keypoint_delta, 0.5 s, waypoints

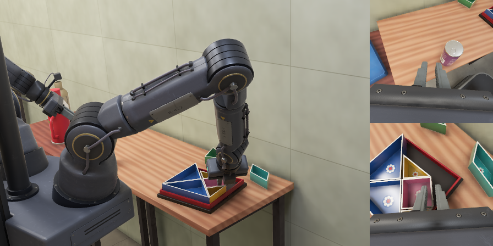R 68 654 1290, -8 76 65, 99 0 13, 16. L -426 536 1614, 69 71 16, 22 0 -98, 16. Camera 1375, -2 34 94, 100 7 0

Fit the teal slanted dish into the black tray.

R506470502499499499499499499 L500500500
